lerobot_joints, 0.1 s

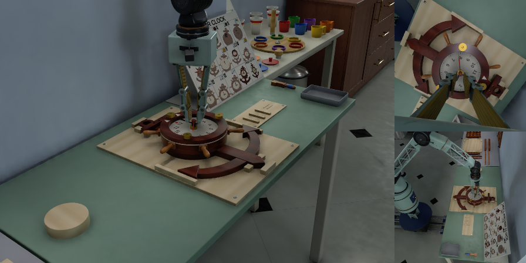R joints 3 44 87 0 48 65, 896 -42 98, 0 0 -100, 93 37 0, 22. Torso joints 38. Base. Camera 175 898 657, 53 -71 -46, -80 -60 -1
{"j1.pos": 2.7, "j2.pos": 43.9, "j3.pos": 87.5, "j4.pos": -0.1, "j5.pos": 48.4, "j6.pos": 65.3, "grip.pos": 13, "t1.pos": 38.4, "forward.pos": 0.0, "left.pos": 0.0, "turn_left.pos": 0.0}

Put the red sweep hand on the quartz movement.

{"j1.pos": 2.7, "j2.pos": 43.6, "j3.pos": 87.4, "j4.pos": -0.1, "j5.pos": 48.8, "j6.pos": 65.3, "grip.pos": 13, "t1.pos": 38.4, "forward.pos": -0.1, "left.pos": 0.0, "turn_left.pos": 0.0}
